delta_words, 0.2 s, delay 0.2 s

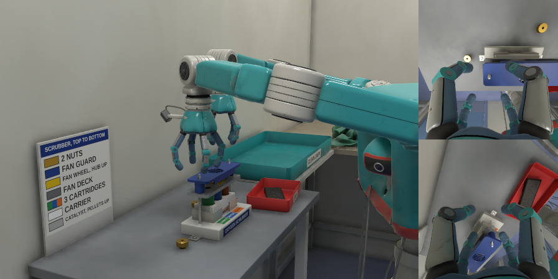R 34 264 1328, 0 100 0, 75 0 -66, 62, tips 0 -37 123, 38 0 123, 0 37 123, -38 0 123. L -27 274 1080, -1 100 0, -31 0 95, 75, tips 0 46 123, 43 0 123, 0 -43 123, -43 0 123. Base. Camera 1251, 0 20 98, 100 1 0

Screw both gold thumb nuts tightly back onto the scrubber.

R left 67 down 40 near 50 cw 29 tipleft 1 open 1t500500500i500500500m500500500r500500500 L left 34 down 35 near 68 ccw 1 close 12t500492500i495500500m500505500r505500500 B500500500
